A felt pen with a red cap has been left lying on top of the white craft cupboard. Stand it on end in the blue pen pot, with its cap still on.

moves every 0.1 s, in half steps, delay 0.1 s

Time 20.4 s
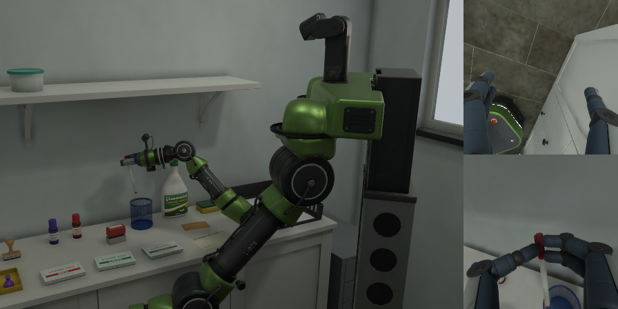C515 R411622669422522559560500580003t500490629i512510631m488510630e530663626 L384719489495600500429496570126t500575645i512426647m488426647e484653493

R517514520512500507500
hold
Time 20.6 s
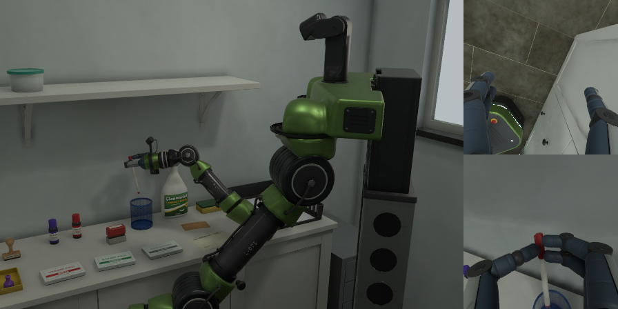C515 R413624671422516560560497580003t500490629i512510631m488510630e533665626 L384720489495600500429496570126t500575645i512426647m488426647e484653493

hold
hold
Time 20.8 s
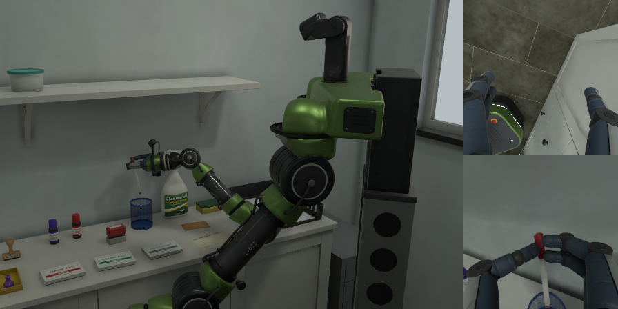C515 R413625672421515560560497580003t500490629i512510631m488510630e534665626 L384720489495600500429496570126t500575645i512426647m488426647e484653493

hold
hold
R502522496
